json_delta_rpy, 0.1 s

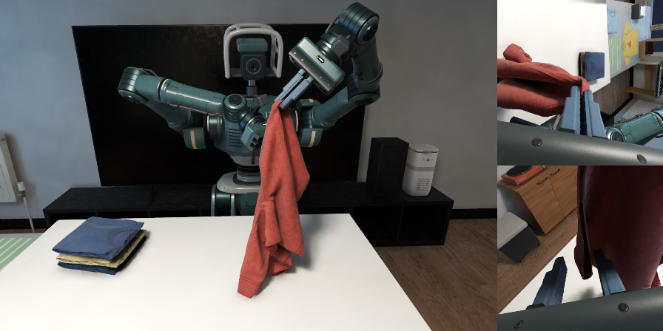R 503 72 1142, 59 63 -51, 73 -69 0, 37. L 555 42 1288, 5 -71 -71, -36 -67 64, 4. Base. Camera 1196 -48 1373, -94 3 -33, 3 100 -1

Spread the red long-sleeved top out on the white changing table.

{"right": {"position": {"x": 2.9, "y": 1.3, "z": 0.4}}, "left": {"position": {"x": 0.3, "y": 0.3, "z": 0.4}, "grip": 0.00}}
